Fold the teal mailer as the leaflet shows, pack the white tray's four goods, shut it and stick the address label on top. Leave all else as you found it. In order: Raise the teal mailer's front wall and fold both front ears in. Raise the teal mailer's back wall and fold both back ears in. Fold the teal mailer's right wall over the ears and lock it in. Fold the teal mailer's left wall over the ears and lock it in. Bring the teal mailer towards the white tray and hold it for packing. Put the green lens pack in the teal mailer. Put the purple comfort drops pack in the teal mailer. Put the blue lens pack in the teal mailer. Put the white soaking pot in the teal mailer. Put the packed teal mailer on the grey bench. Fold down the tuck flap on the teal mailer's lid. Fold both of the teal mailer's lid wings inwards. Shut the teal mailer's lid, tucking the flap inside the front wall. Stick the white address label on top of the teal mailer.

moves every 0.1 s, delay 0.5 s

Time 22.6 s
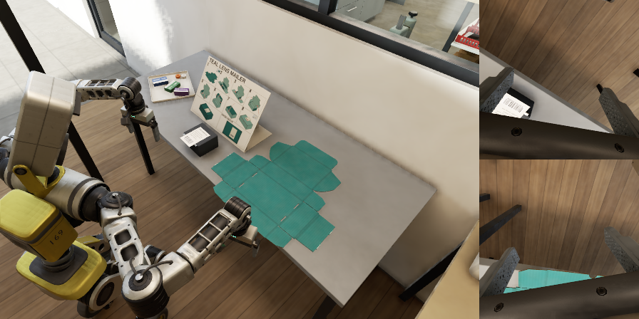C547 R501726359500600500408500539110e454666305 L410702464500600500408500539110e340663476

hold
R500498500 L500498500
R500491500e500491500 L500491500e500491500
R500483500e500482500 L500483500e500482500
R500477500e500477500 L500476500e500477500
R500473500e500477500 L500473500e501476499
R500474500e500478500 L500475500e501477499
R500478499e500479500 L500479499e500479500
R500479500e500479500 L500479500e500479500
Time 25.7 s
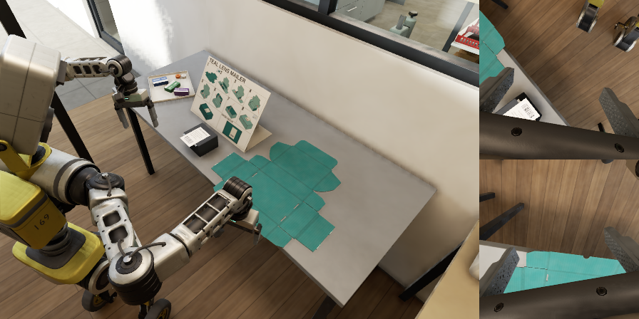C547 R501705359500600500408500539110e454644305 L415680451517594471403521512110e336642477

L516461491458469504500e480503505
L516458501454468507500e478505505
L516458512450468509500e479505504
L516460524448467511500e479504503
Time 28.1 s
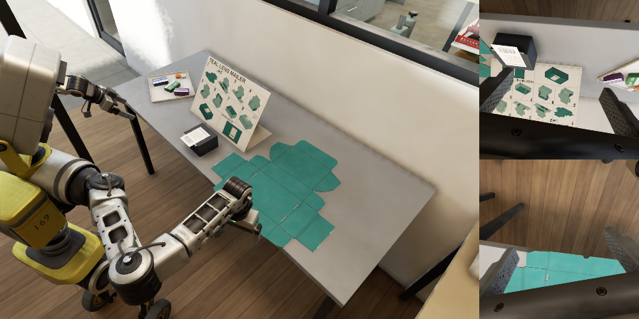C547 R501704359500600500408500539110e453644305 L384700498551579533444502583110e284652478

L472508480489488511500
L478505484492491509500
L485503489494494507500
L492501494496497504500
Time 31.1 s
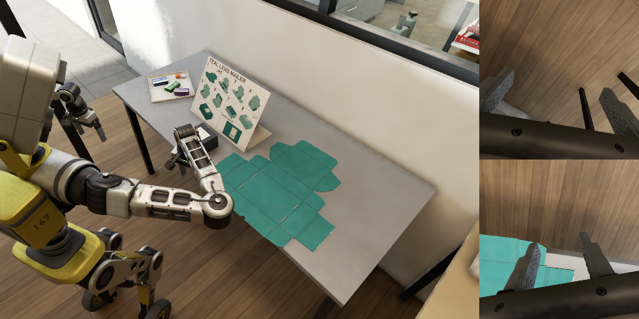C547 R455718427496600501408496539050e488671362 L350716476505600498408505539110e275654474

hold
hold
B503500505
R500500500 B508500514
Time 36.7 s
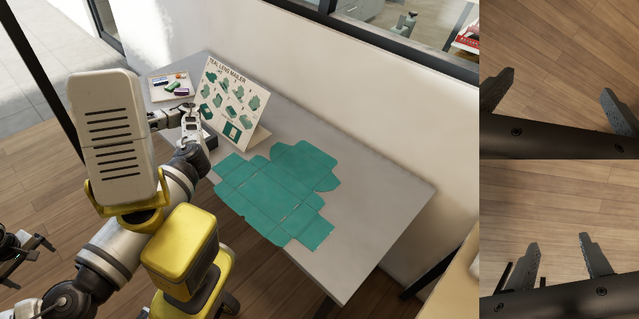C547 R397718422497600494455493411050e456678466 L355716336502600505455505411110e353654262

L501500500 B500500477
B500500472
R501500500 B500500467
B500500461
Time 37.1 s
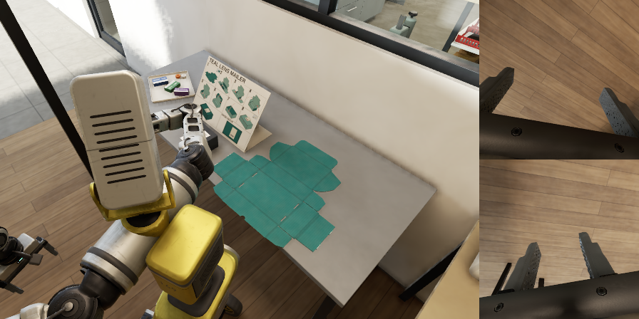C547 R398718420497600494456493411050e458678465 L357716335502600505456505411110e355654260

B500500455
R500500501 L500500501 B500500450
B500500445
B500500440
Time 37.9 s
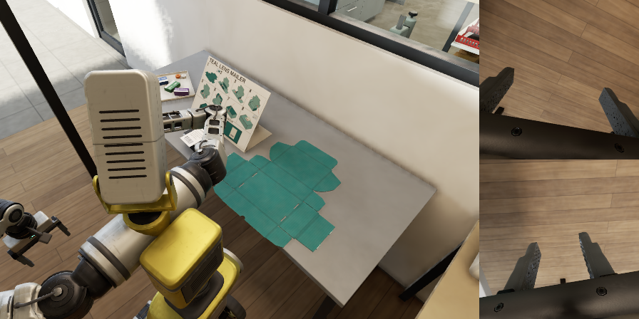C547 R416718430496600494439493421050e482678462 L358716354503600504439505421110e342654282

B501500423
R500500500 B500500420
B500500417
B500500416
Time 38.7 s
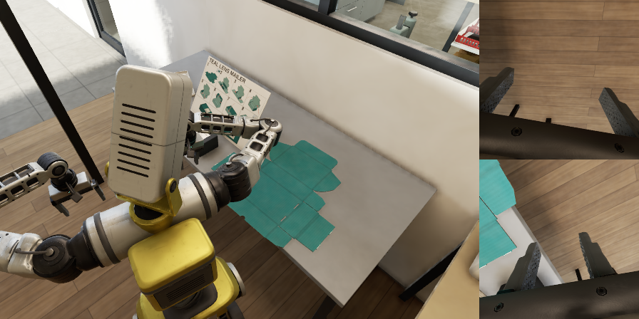C547 R457718440494600497412493453050e531678441 L374716394505600502412505453110e329654334

B500500414
B501500415
B501500416
B500500418
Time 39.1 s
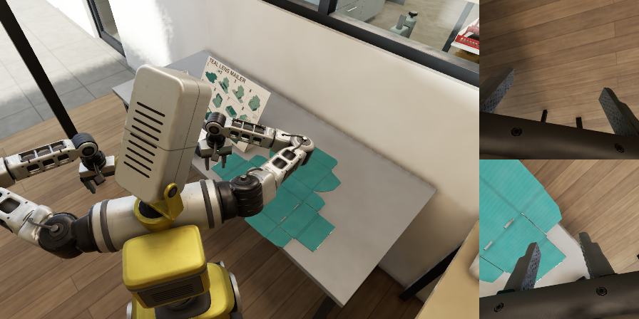C547 R483718436493600498403493477050e555678419 L390716413505600501403505476110e332654367

B500500420
B500500423
B501500425
B501500428
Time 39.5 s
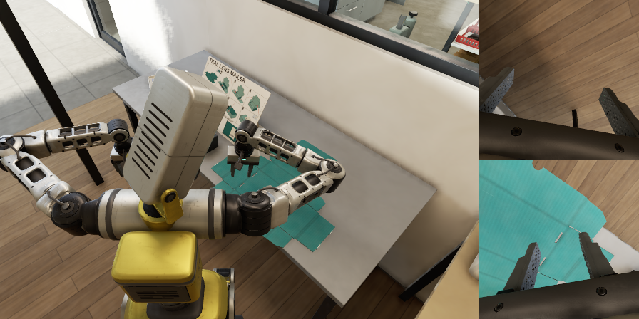C547 R507718427493600500400493503050e572678392 L412716428505600500400505502110e344654398

B500500432
B500500437
B500500441
B500500445
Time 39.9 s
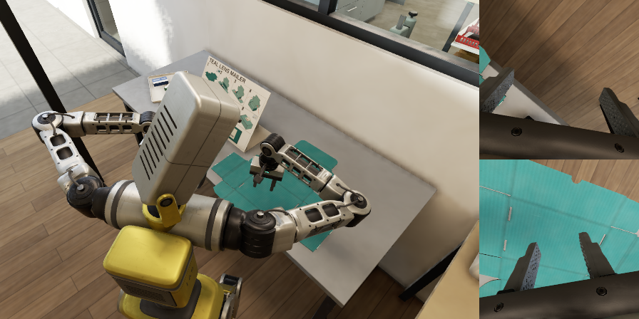C547 R527718412493600502404493527050e582678363 L435716436505600498404505526110e361654424

B500500450
B501500455
B501500460
R500500501 B500500466
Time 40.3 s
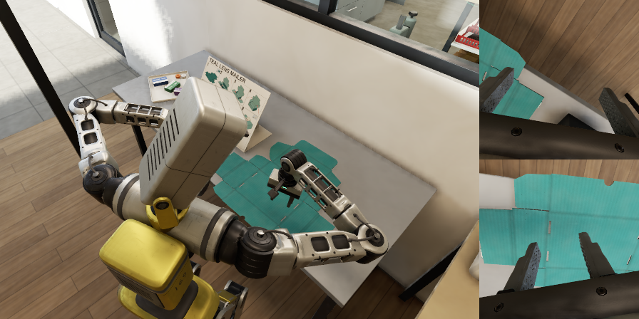C547 R540718396494600503411493546050e584678337 L455716439505600498411505545110e381654442

B500500472
L499500500 B500500478
B500500483
R499500501500499500500 L499500500 B500500489
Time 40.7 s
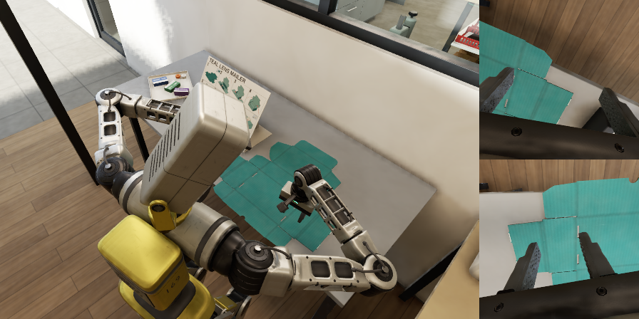C547 R548718383494600504419493559050e582678317 L470716438504600497419505558110e397654452

hold
hold
hold
hold
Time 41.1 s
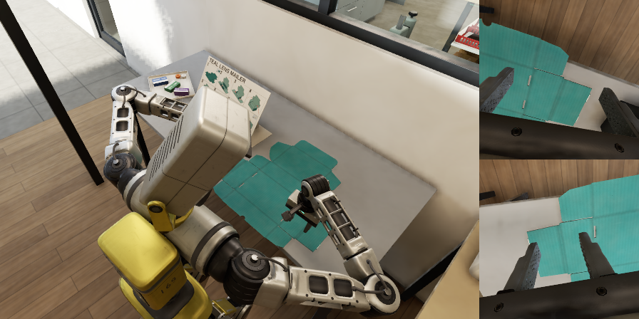C547 R552718375495600505425493566050e580678307 L479716436504600497424505565110e408654457

R493518505500501500500 L502520503500501500460
R486537511500502500500 L505541506499502499460
R483546514500503500500 L506551507498503499460
R483543513501503500500 L505547506499503499476
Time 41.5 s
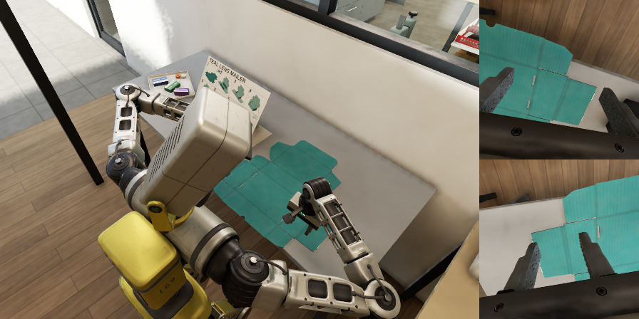C547 R552718374495600505426493566050e579678305 L481716436504600496426505567110e410654458

R487533509501503500500 L504536505500502499500
R492522506 L503524503500502499500e504506501
R496510503 L501511502
L500503501
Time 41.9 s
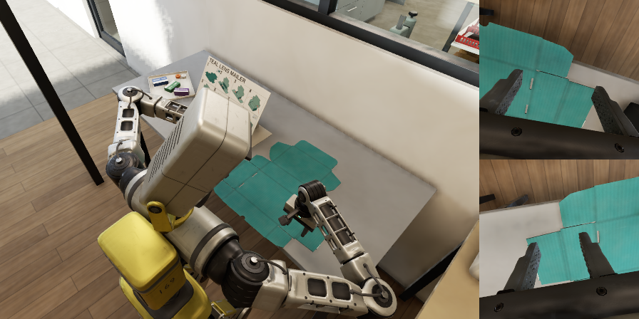C547 R549726376495600505426493567050e579682307 L482724437504600496427506568074e411658458

hold
R500500500
R500502500 L500501500
R501511500 L500510500
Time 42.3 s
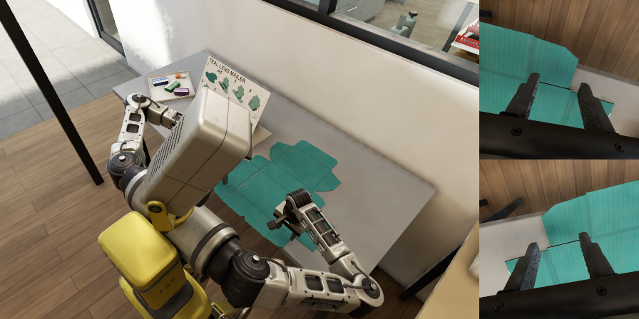C547 R544740380495600505429493570050e576690311 L483740439505600494429508570050e414664459

R501520500 L500520500
R500522500 L500523499
R500519500 L500519500
R500513500 L500513499
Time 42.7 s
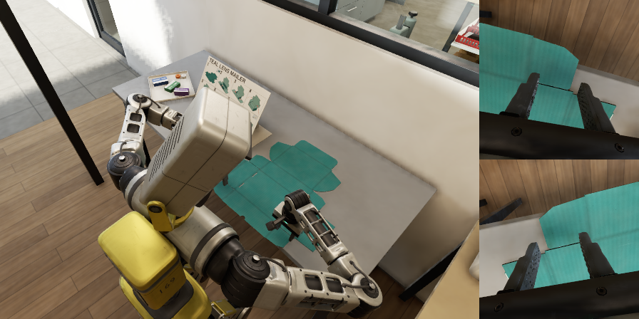C547 R543741380495600506429492570050e576690311 L483741440505600494429508570050e414664459

R499508501 L501508499
R499505501 L501505499
R499503501 L501503500
R498502502 L502502498
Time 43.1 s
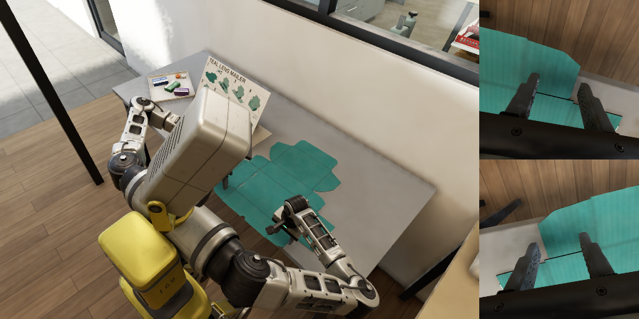C547 R543749380495600505429493570050e575693311 L483749439505600494429508570050e415667459

R497502503 L503502497
R496502504 L504502496
L507502493499500499500
R507501496501499501500 L515501486499499499500
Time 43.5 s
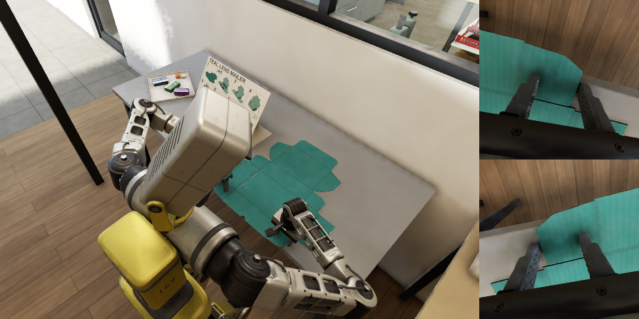C547 R543752380495600506429493570050e574694311 L484752439505600495429508570050e416669459

R519501487 L524501477498499498500
R527500482501498502500 L530500471498499498500e532504499
R526500482 L529500471498499498500e531504498
R515500490 L520500480e520503498
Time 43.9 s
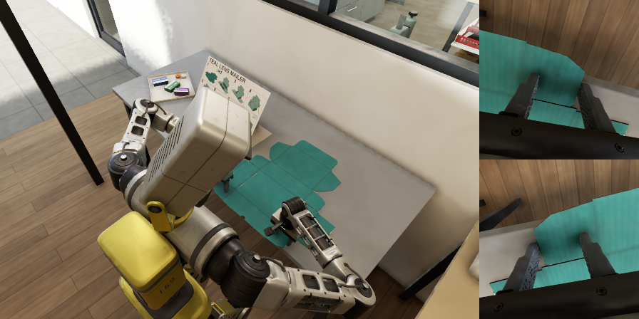C547 R543752381496600505429494570051e574695312 L484752439504600496429506570051e418669459

R504501498502499501500
L505500494
hold
hold
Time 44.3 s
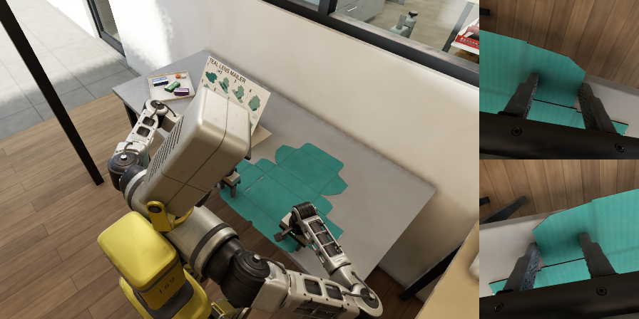C547 R552752375495600504428494569051e575692305 L492752432504600497427505569052e427671459

L505501495
R497501503
R497499503 L505499495
R497497503 L505497495
R496493503 L505493495
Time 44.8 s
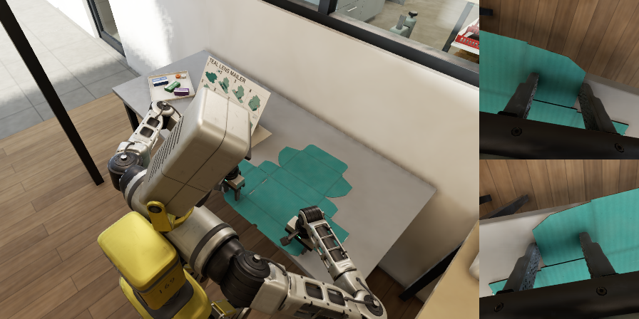C547 R555752373495600504428494569052e575690301 L495752429504600497427505568052e432671459

R495490504 L504489495
R494487505 L505487494
R493484507e503493505 L507484493498500498500
R491482509503499503500 L509482491497500497500
R488481511504499504500 L511481489496501495500
R486481513506499506500 L513481487494501493500
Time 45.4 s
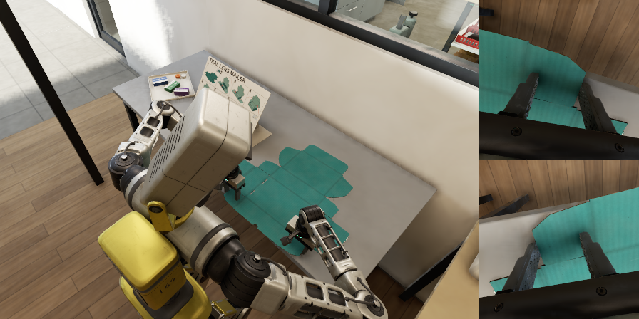C547 R555751373496600504428494569052e576689301 L496751429504600496427505568052e432671459

R483482515508499508500 L516481484492500492500
R482485517509500509500 L518484482491500492500
R480489518508500509500 L519488481491501491500
R479494520508500509500 L520494480491501491500
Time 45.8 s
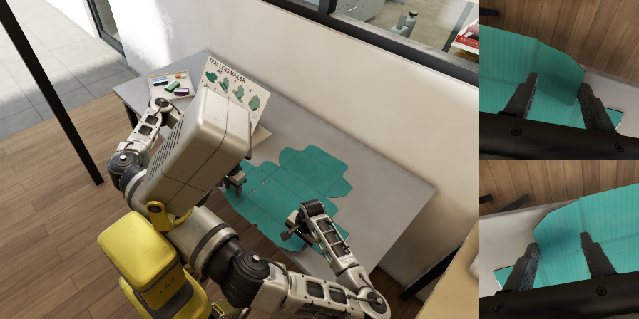C547 R554744374495600505428493569053e577687302 L497744427505600495427507568053e432668459

R478499520508499509500 L521499480491500491500e505506499
R479505519508499510500 L520506480492500492500
R481511518508500509500 L518511482492500492500
R484517515507500508500 L516517485492500492500
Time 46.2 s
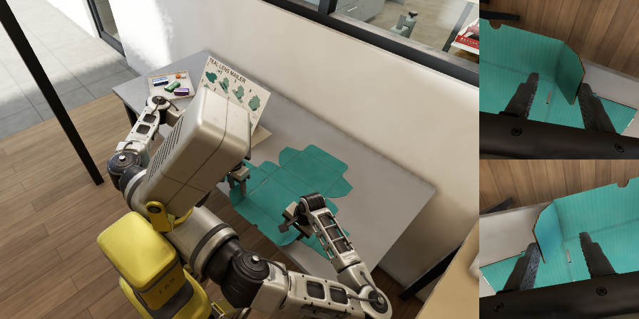C547 R548735379487598514429481567051e577685303 L503735422514598487428519567051e431666459

R485517514508500508500 L515517486492500491500
R488516511508500508500 L511516489493500492500
R491517508507500508500 L508517492493500493500
R495517506505500505500 L506517495495500495500
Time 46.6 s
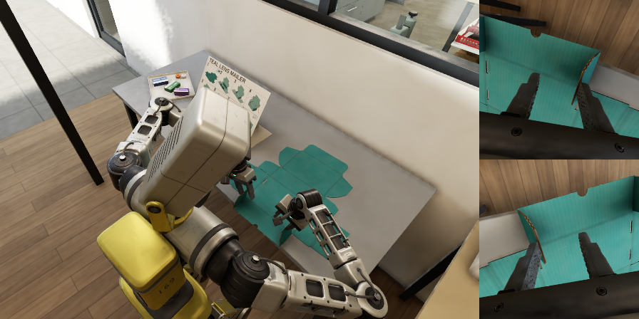C547 R539733387475594524431465564050e577688306 L511733414526594477432535564049e434667459

R497515504503500503500 L504514496497500497500
R498509502 L502509498
hold
hold
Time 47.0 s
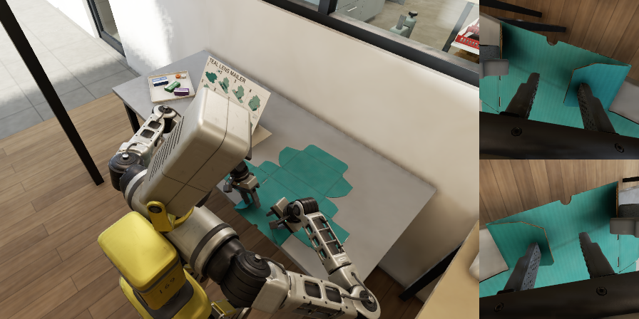C547 R534741393464587533436451560050e574694306 L516741409535587467436549560050e434675458

hold
R505485495495500494500 L495485505505500505500
R511471489489500489500 L489471511511500511500
R517470484487500486500 L484470516514500514500e511465504
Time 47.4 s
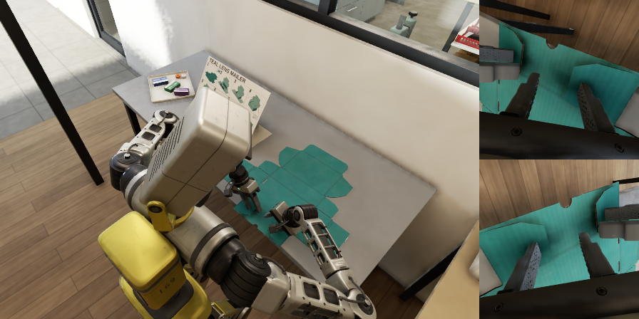C547 R532746394461584536438446558050e573697304 L518746407539585463438553558050e433680457

R521478481486500486500 L480477520514500514500e509468502
R528480480486500486500 L479480527513500514500e502473502
R534481484488500487500 L482482534512500513500e501477501
R542492501492500492500 L500492542508500509500
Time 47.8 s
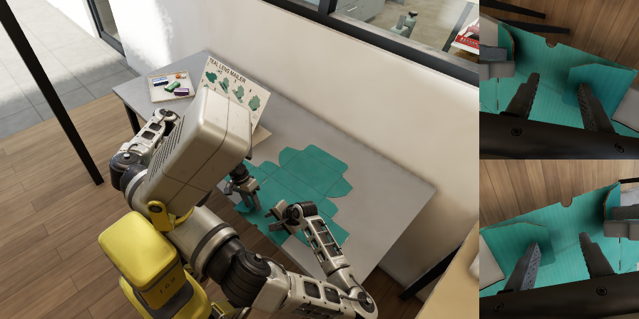C547 R534741393466588532435453560050e573696305 L516741409534588468436547560050e434679457

R546505518496500496500 L517505547504500505500
R548512528498500498500 L527512549502500502500
R547513529e500497524 L528513548502501501500
R547513530499500499500 L528513548
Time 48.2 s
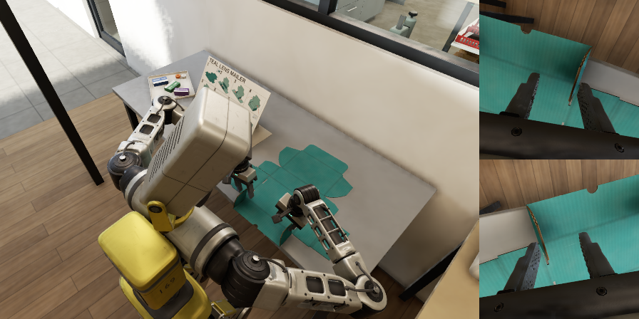C547 R544731385485598514428480567050e577687310 L508731419515598486429521567050e437665459

R548513530499500498500 L528514548501500501500e527508491
R548514530499500498500 L529514549502500501500
R546514529 L528513547
R536511524500500498500 L522511537502500500500
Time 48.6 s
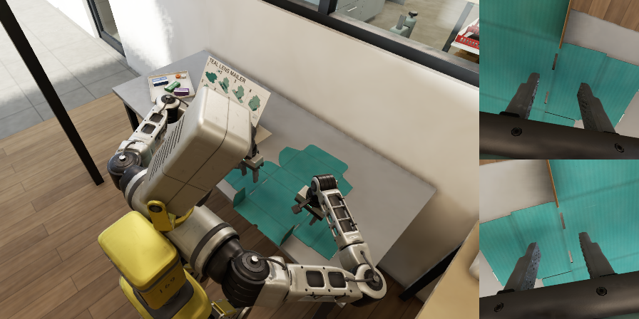C547 R564733393491599508428488568050e578685316 L515733439508599492427512568050e440664458

R525507517 L515508525
R513503509 L508504512
L503501504
L501500501
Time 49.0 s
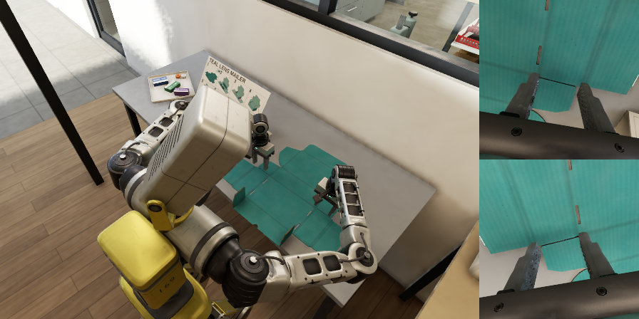C547 R584738405493600506428491568050e576683329 L526739460506600493428509568050e451667454

hold
R500503500 L501502500
R501512500 L501511500
R501521500 L501520500
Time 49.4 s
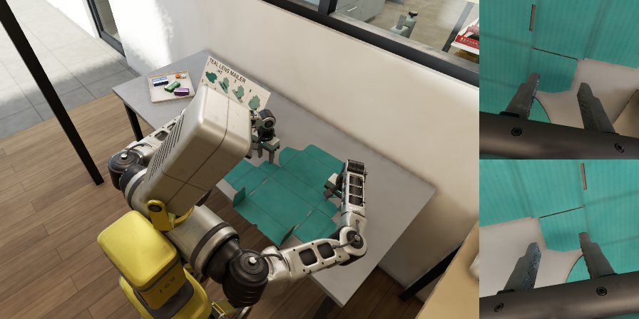C547 R593741411494600505427492568050e572682340 L531741469506600494428508568050e461671449

R501523500 L501523500
R501518500 L501519500
R500513500 L501513500
R499509501 L501509499
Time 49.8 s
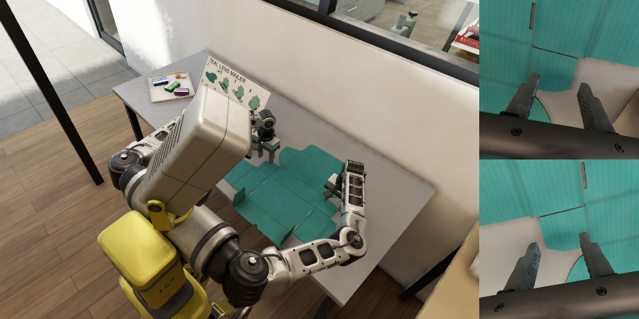C547 R593742411494600506427492568050e572683340 L532742469506600495428508568050e461672449

R499505501 L501505499
R499503501 L501503499
R498502502 L502502498
R496502503 L503502497
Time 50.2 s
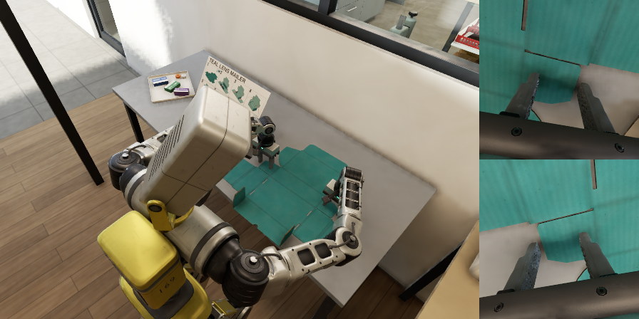C547 R593750411494600506427492568050e571686341 L532751469506600494428508568050e464676447

R495502505 L505502495
R495501505 L506502494
R495500505 L505500495
R495497505 L504498495
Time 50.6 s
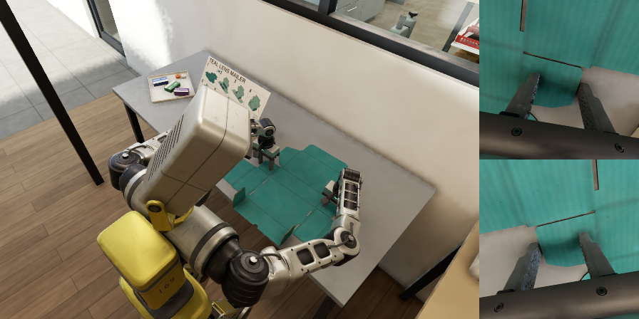C547 R593752411495600506427492568051e570687342 L532752469506600495427508568050e465678445

R495494505 L505494495
R495490505 L505490494
R494486506 L506487493
R493484507 L507484492
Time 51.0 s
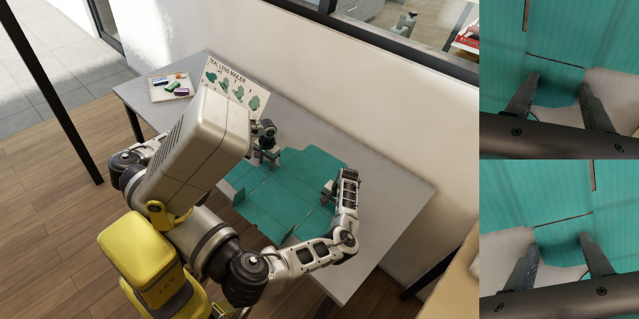C547 R592752412495600505428493569052e569687343 L533752468505600496427507568052e466678445

R490482509502499503500 L509482490497501498500e501488502
R488480511504499504500 L512481488496501496500
R486480514506500506500 L514481485494500494500
R484482516507500508500e501495500 L517481483492500492500
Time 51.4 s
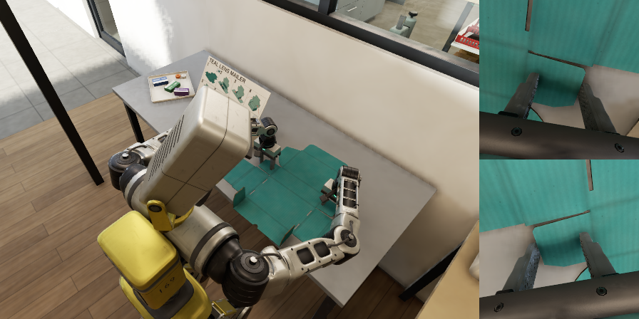C547 R592750412496600504428494569052e570686343 L533750468505600496427506568052e465677445

R482486518508499509500e501495502 L518486481492501492500
R480489519508499509500e499500502 L520489480492501492500
R479494521508499508500e497504504 L521494479491501492500
R479499521508500508500 L521499479491500492500
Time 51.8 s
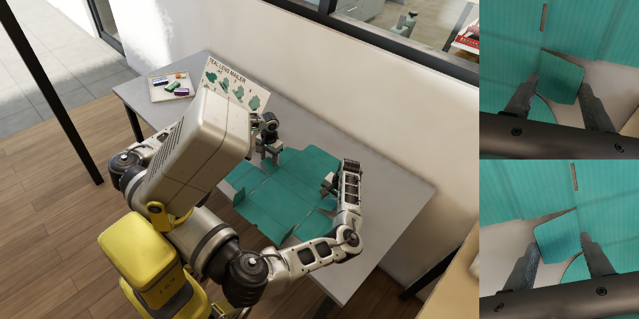C547 R590741414494600507428491568052e571684342 L535741466507600494427509568052e465672447

R480506520508500509500 L520506480491500492500
R482511518508500509500 L518512481491500492500
R484517515507500508500 L516518484492500493500
R486518514508500508500 L515517486492500492500
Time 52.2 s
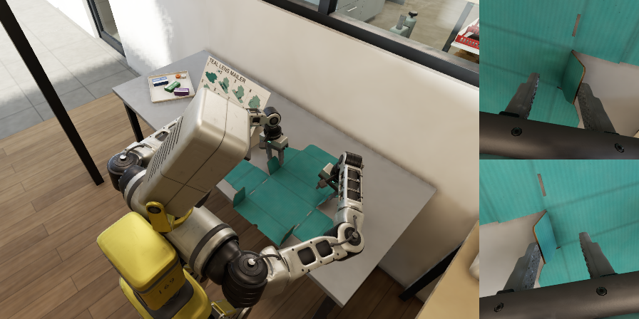C547 R583734421483597516429476567051e571682343 L542734460517597485429523567050e464670447

R489516511508500508500 L511515489493500492500
R491517508507500507500 L508517492493500492500
R494517506505500505500 L506518494495500495500
R496515504503500503500 L504515496498500497500
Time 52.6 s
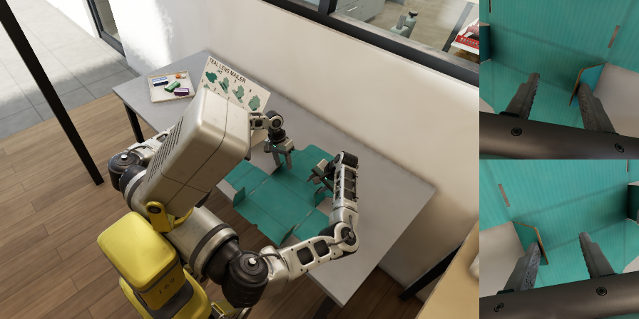C547 R575735428472592526433462564050e569685345 L550736452528592473433539563050e466673445

R498509502 L502509498499500499500
hold
hold
hold
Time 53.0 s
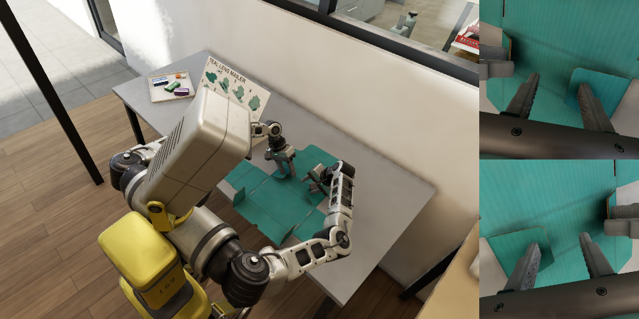C547 R570742433462586535438448559050e567691346 L555743448538585464438552558050e467681443

R506486495495500494500 L495486505505500505500
R512471489489500489500 L490472510510500510500
R517469484487500486500 L485470515513500513500e500469508
R520478480486500486500 L481479518513500514500e501470505
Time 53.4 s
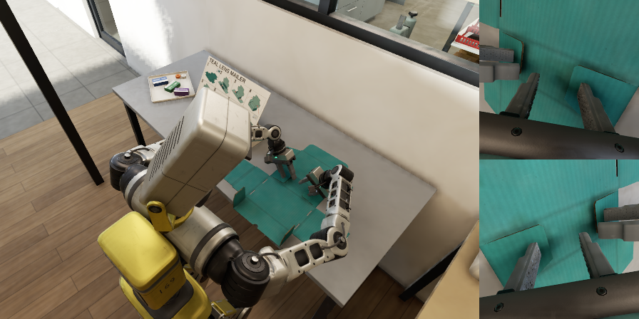C547 R570745433461584537439446558050e565693346 L555746447539584463438554558050e469684441

R524481473486500487500 L477480521513500514500e498475505
R525481466487500488500 L474479517513500513462e495477507
R520493456492500491500 L473483495511500511500e488478511
R513509449496500496500 L472493471508500509500
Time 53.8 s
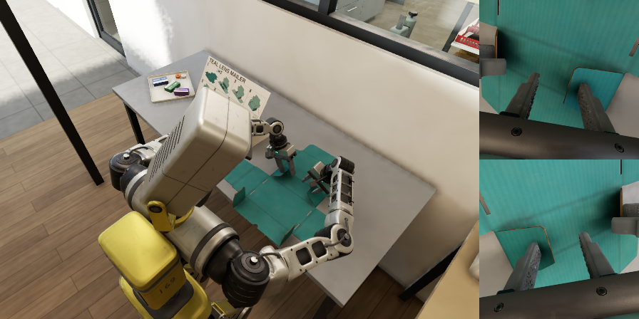C547 R573738430470591528434459563050e567689346 L552738449530591471434542562050e468679443

R510517445497500498500e514508448 L474501457507500507500
R508516446e511502448 L477507456506500506500
R507518445498499499500e506503448 L485524462503500504500
R508517447 L493537472501500503500
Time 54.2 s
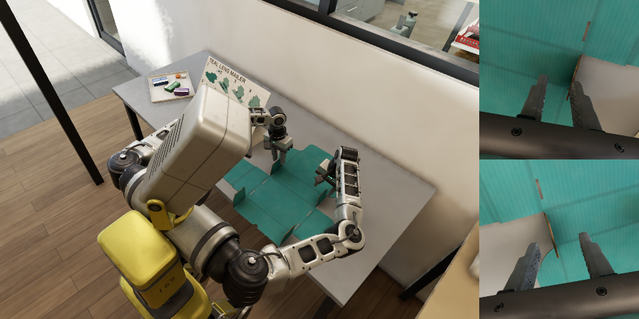C547 R583729418489599511428485568050e571680344 L542729456512599490428516568015e467667446

R507515455499500499500 L498536482
R506511465499500499500 L500525490
R503506480 L500512497
L500504499
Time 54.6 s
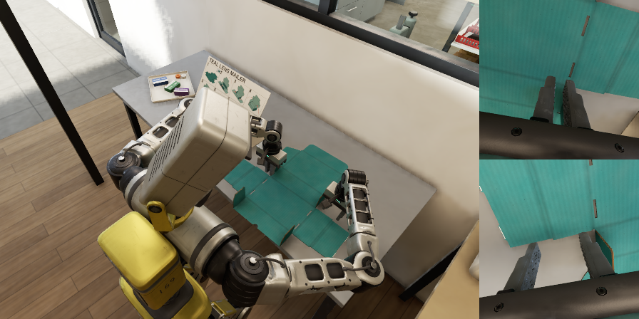C547 R587736395493599507428490568050e578682323 L532731439502600500427501568012e461662450

hold
hold
hold
R500509500 L500510500
